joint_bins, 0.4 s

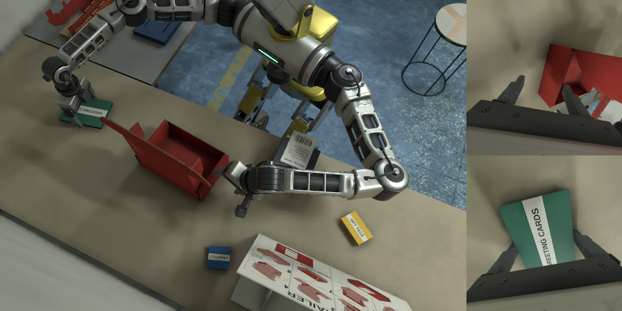R joints 103 40 -116 48 -71 84 -115, 571 -397 12, 0 0 -100, -87 -49 0, 104. L joints 90 58 -81 107 -69 68 -123, 451 149 74, 11 -56 -82, 16 -80 57, 76. Torso joints 226. Base. Camera 696 413 990, -31 -30 -90, -68 73 -1

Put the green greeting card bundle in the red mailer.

137 132 128 142 126 132 138 219 128 129 128 129 128 128 128 175 128 128 128 128
